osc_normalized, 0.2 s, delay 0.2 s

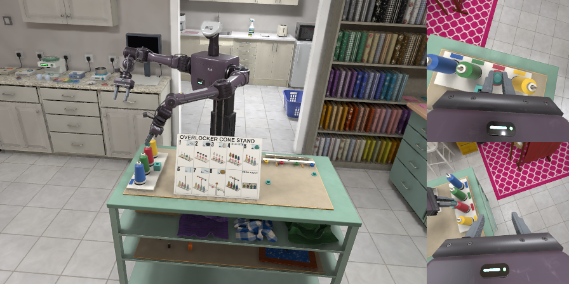R 608 -290 1159, 55 15 -82, 26 -97 0, 61. L 663 -33 976, 32 -39 -86, -77 -63 0, 17. Base. Camera 1781 1126 1808, -75 -48 -46, -55 83 4

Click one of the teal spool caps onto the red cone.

[-0.007, 0.012, -0.014, 0.004, 0.001, 0.007, 0.40, 0.002, -0.002, 0.015, 0.000, 0.000, 0.000, 0.47, 0.000, 0.000, 0.000]
